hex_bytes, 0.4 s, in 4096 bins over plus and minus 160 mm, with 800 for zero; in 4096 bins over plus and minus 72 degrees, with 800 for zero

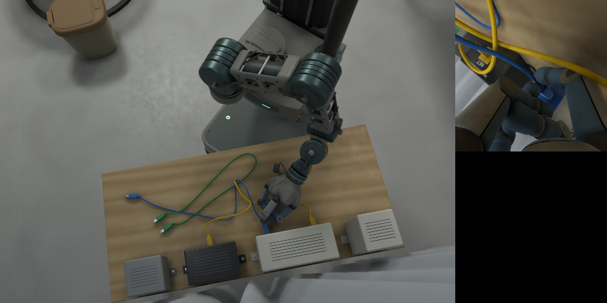R 46 1159 168, -55 52 -65, 76 -2 -65, 0, tips 0 22 128, 20 0 160, 0 -18 96, 2 0 148. Base. Camera 1211, -5 95 32, 100 5 0

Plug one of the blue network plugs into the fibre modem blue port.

7DD873842800800800FF78008008007E48007E88008008008008008007FD8007FF
